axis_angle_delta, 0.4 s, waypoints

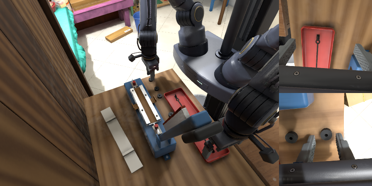R 357 -114 42, 0 -1 -100, -13 -99 1, 38. L 378 372 132, 0 0 -100, 99 -13 0, 110. Base. Camera 658 457 666, -24 -60 -76, -88 47 -10

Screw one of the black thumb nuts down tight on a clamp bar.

right position: -0.1 -0.1 -2.8
left position: 0.0 0.0 0.0; rotation: 0.06 -1.00 0.04 0.1
base: 0.0 0.0 0.0
